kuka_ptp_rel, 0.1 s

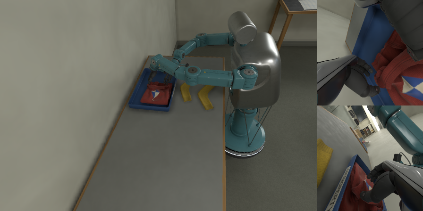R joints 95 19 -83 84 82 -30 -19, 617 95 82, 33 34 -88, 15 90 41, 42, tips 15 18 124, 21 75 126, 4 75 125. L joints 107 6 -86 39 84 -63 -59, 758 99 82, 42 39 -82, -20 92 34, 42, tips 15 -18 124, 21 -75 125, 4 -75 125. Torso joints 162. Base. Camera 326 1142 962, 25 -65 -72, -96 -23 -12

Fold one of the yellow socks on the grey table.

R: PTP_REL {A1 0.46, A2 0.30, A3 -0.26, A4 0.76, A5 -1.19, A6 -0.46, A7 2.06}
R: GRIP(41.2)
L: PTP_REL {A1 0.14, A2 0.14, A3 0.03, A4 0.21, A5 -0.08, A6 -0.29, A7 1.23}
L: GRIP(46.8)
L: SET_thumb({thumb_x 0.1, thumb_y 3.9, thumb_z -0.1})
L: SET_index({index_x -0.1, index_y -3.6, index_z 0.1})
L: SET_middle({middle_x 0.4, middle_y -4.0, middle_z 0.1})
